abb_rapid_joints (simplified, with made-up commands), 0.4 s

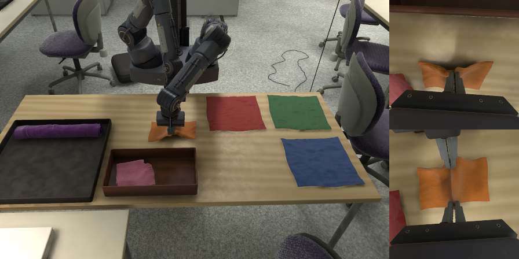R joints -54 57 -28 112 -15 14 52, 429 1 47, 30 -1 -96, -4 -100 0, 5. L joints -10 75 21 55 -33 80 -145, 533 -2 47, -30 1 -95, -4 -100 0, 2. Torso joints 473. Base. Camera 1501 57 927, -74 3 -67, 3 100 1
T_ROB_R: MoveAbsJ [-54.5,56.7,-28.2,112.0,-15.1,13.7,52.0], v10, fine, tool0;
T_ROB_R: g_MoveTo 5.2;
T_ROB_L: MoveAbsJ [-9.9,74.5,20.9,55.1,-33.1,80.0,-145.0], v10, fine, tool0;
T_ROB_L: g_MoveTo 1.9;
Set_torso [472.9];
Set_base [0.0,0.0,0.0];

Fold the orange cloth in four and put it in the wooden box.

T_ROB_R: MoveAbsJ [-56.7,47.3,-28.6,111.7,-15.5,23.3,49.8], v150, fine, tool0;
T_ROB_R: g_MoveTo 6.9;
T_ROB_L: MoveAbsJ [-11.4,69.2,22.1,54.8,-31.4,85.7,-144.5], v150, fine, tool0;
T_ROB_L: g_MoveTo 0.0;
Set_base [0.0,0.2,0.0];
